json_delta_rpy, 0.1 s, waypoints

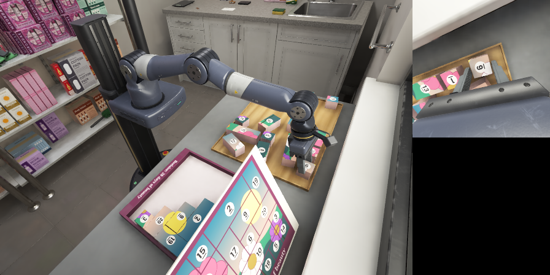R 808 -9 51, 24 -3 -97, -8 -100 1, 48. Base. Camera 843 -542 653, -46 55 -69, 82 56 -10

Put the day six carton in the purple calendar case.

{"arm": {"position": {"x": 0.3, "y": -0.6, "z": 1.1}, "rotation": {"roll": 0.4, "pitch": 0.3, "yaw": 0.5}, "grip": 0.32}, "base": {"forward": -0.1, "left": -0.1, "turn_left": 0.0}}
